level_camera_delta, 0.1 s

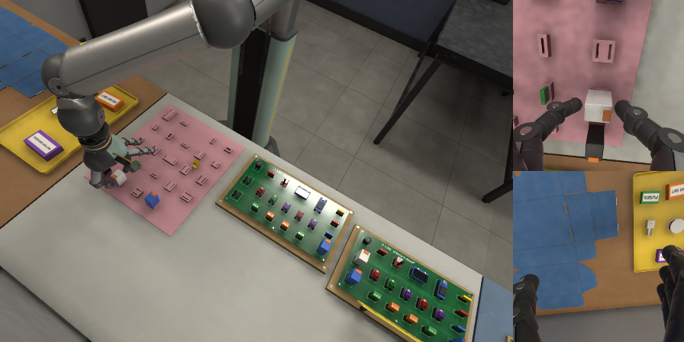R -622 396 743, 0 100 0, 82 0 -57, 126, tips 0 -75 145, 23 74 147, 0 74 147, -23 74 147. L -263 693 400, 2 100 4, -53 5 -85, 35, tips 0 27 145, 23 -103 129, 0 -25 147, -23 -102 129. Base. Camera 728, 11 84 54, 99 -13 0

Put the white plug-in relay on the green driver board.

R500500500 L501501500500500500501t500500500i500500500m500500500r500500500 B500500500
